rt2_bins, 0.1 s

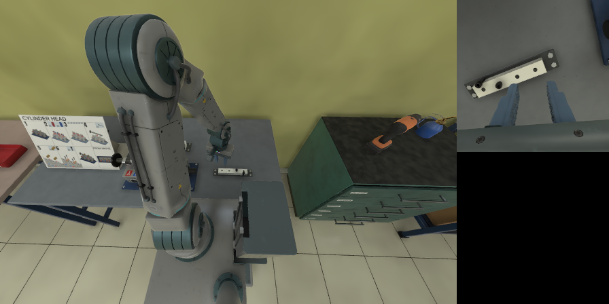R -31 -316 143, 0 1 -100, 95 -30 0, 34. Base. Head -89 54. Camera -75 77 766, 1 -58 -81, -100 -2 0

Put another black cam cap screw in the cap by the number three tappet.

0 112 126 119 128 128 158 177 128 128 128 128 128
